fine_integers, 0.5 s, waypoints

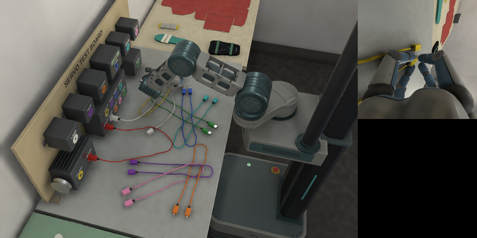R 508 -185 848, -18 -83 -53, -77 -21 60, 17, tips 0 -20 158, 16 0 157, 0 16 156, -22 0 159. Base. Camera 223 992 1932, 15 -63 -76, -97 -24 1
50764,-18461,84794,18804,-10363,3352,1746,0,-2041,15828,1590,0,15651,0,1605,15623,-2177,0,15850,0,0,0

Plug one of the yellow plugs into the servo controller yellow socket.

50769,-18472,84768,18805,-10361,3354,0,0,-746,14899,-324,0,14233,0,-250,14229,-98,0,14454,-5,0,-1
